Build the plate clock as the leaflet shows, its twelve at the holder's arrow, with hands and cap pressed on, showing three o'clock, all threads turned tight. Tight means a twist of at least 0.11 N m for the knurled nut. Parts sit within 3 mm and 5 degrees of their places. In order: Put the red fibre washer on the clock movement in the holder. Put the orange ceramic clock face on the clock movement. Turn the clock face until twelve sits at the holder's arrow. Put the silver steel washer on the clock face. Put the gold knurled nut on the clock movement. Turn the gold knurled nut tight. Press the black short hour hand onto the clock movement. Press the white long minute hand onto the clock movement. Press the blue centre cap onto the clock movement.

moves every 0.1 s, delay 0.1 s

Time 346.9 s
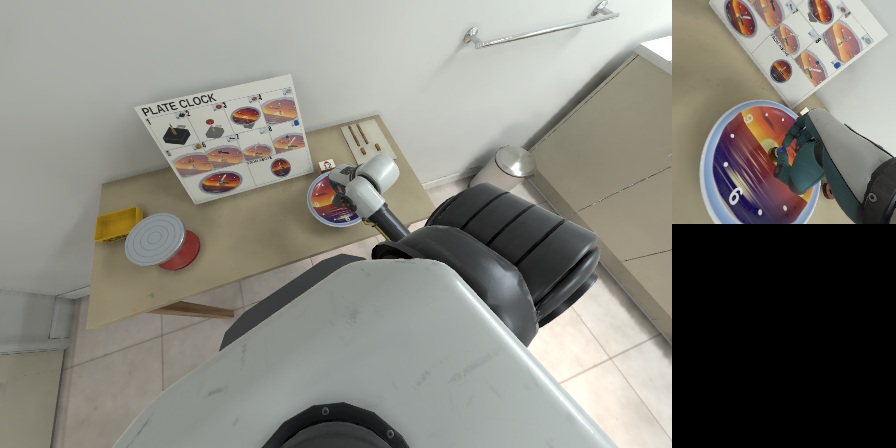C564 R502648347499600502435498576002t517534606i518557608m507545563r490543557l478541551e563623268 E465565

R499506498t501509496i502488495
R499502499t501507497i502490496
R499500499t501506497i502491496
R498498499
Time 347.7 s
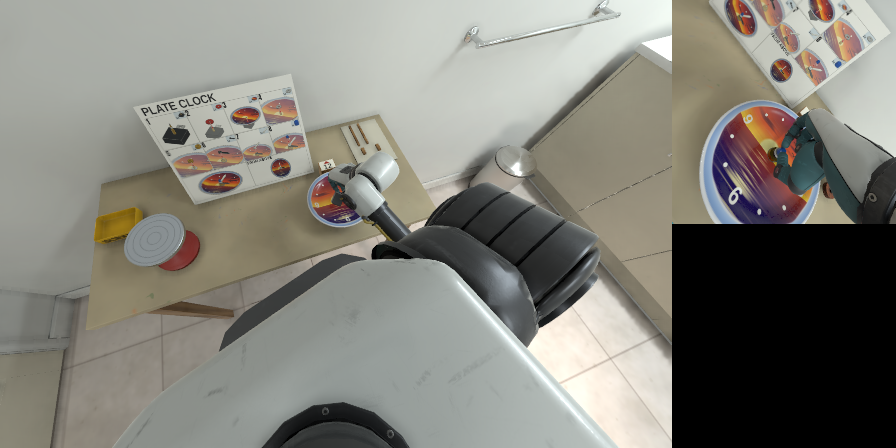C565 R502647346500600500435500576002t517534607i519556609m507545563r490543556l478541551e563623268 E465565

Rt500502498i500497498
Rt499500500i499500500
Rt500498500i500502500
Rt500495501i499504500
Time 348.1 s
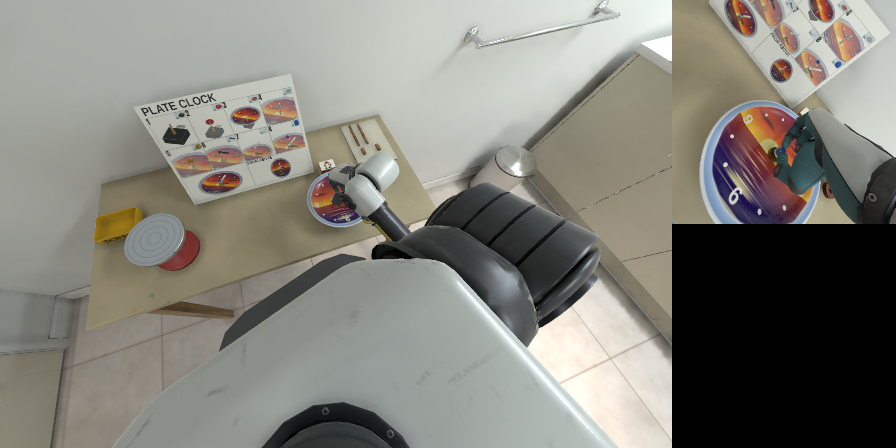C565 R502647346500600500435500576002t517534607i518556609m507545563r490543556l478541551e563623268 E465565

Rt500489500i499512499m500499503r500499502l500500501
Rt499488500i498515499m500499506r500500504l501499504
Rt500492500r500499503l501499503
R499499500t499497500m500500506r500498506l501498505
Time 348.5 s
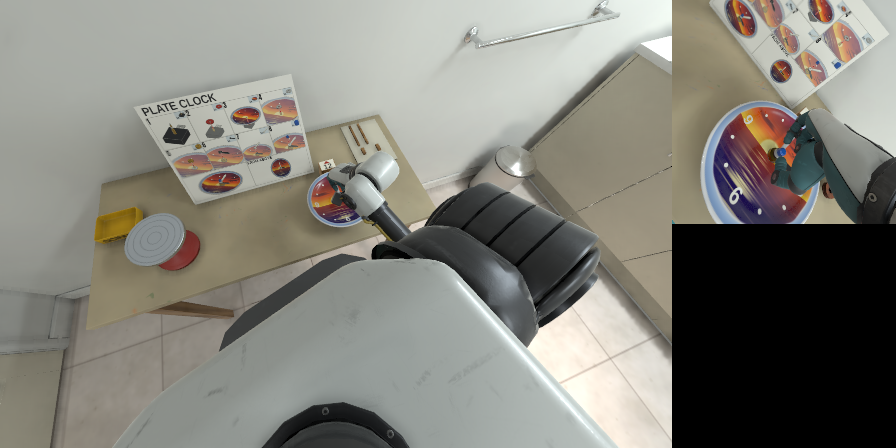C565 R502647347500600500435500576019t517522607i517569608m507544567r490542559l478541553e563623268 E465565

Rm500500506r500498505l500500503
Rt500500499r500500504l500500503
Rr500500502l500500502
Rr500500502
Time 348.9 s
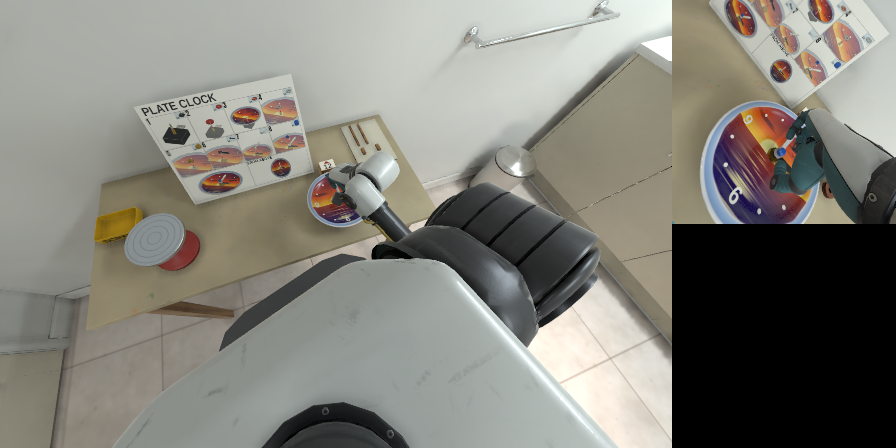C565 R502647347500600500435500576022t517521606i517573608m507544574r490541564l478540558e563623268 E465565

R498492501501499500500
R498479502503497501500l501500501
R496468506508492502500
R495468511515486504500
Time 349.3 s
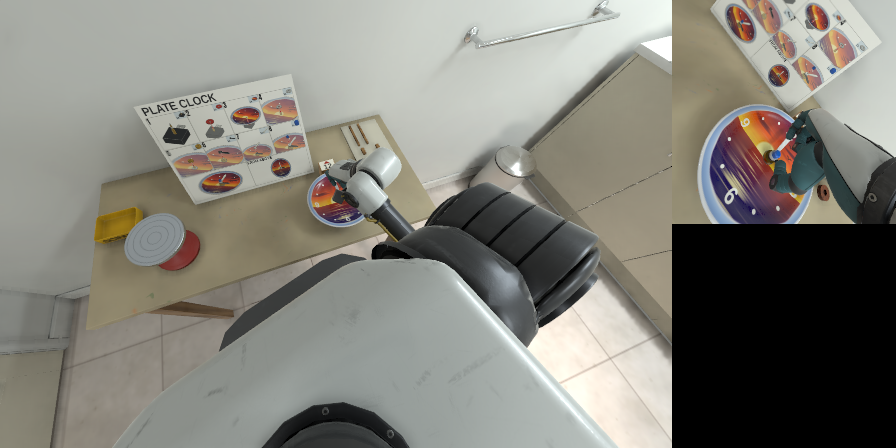C565 R502640348499600505432496573022t517521606i517573608m507544574r490541566l479539559e568621272 E465565

R494473514518483504500
R495481512516485504500
R495488508511490503500
hold
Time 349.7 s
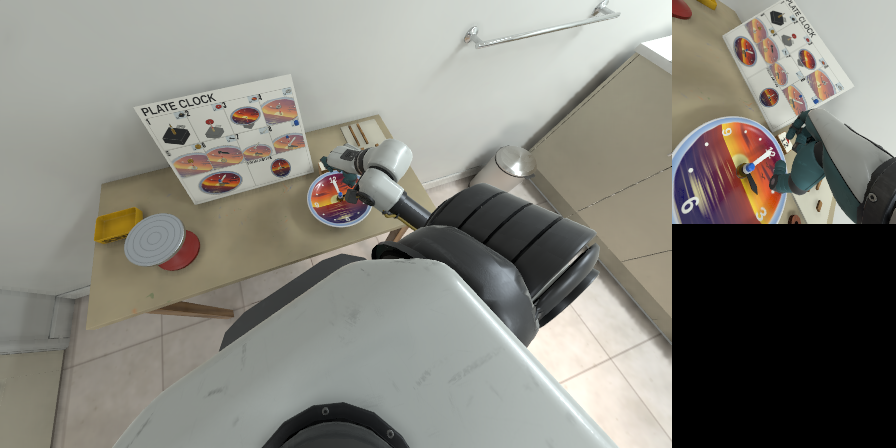C565 R500632353491597525419478555022t517521606i517573608m507544574r490541566l479540559e581611278 E465565

hold
hold
hold
hold
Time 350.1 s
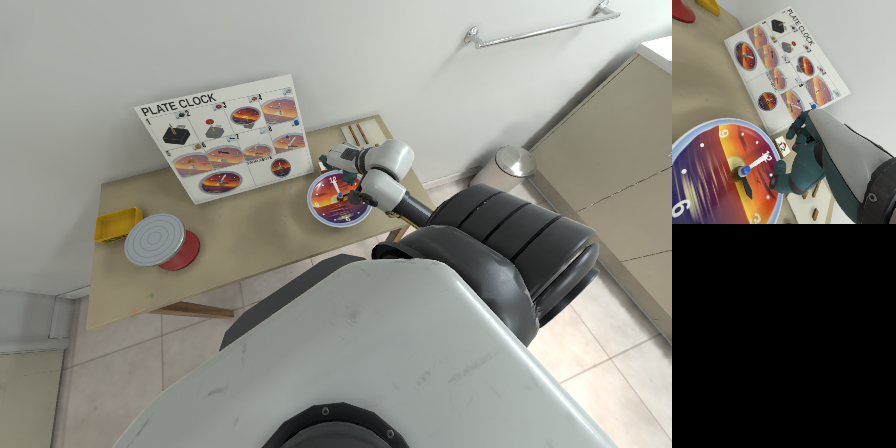C565 R500632353490596526419477554022t517521606i517573608m507544574r490541566l479540559e582611278 E465565

hold
hold
hold
hold
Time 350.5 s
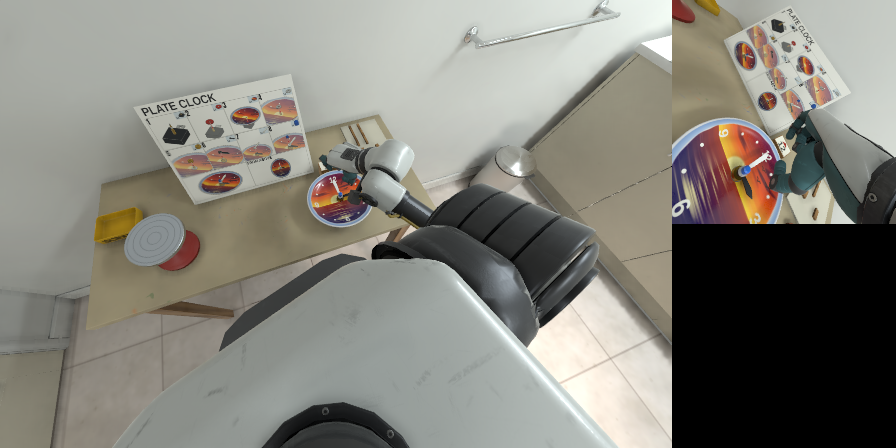C565 R500632353490596526419477554022t517521606i517573608m507544574r490541566l479540559e582611278 E465565

hold
hold
hold
hold
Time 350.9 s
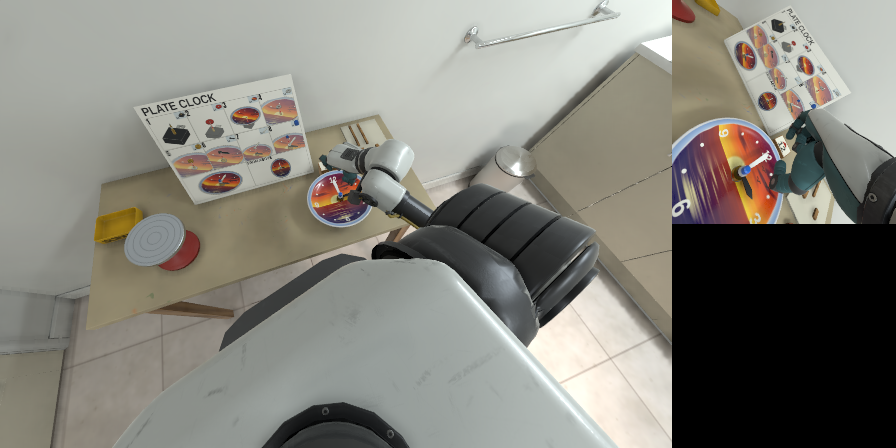C565 R500632353490596526419477554022t517521606i517573608m507544574r490541566l479540559e582611278 E465565

done
